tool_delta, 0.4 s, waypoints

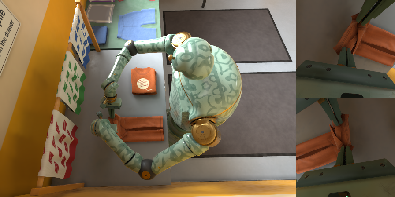R -225 970 324, -7 85 -53, -99 0 12, 4. L -230 969 227, -3 99 13, 99 1 17, 2. Base. Camera 1896, -1 91 41, 100 1 0

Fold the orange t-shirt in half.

R501499498501501500499 L500501499500500500499 B500500500
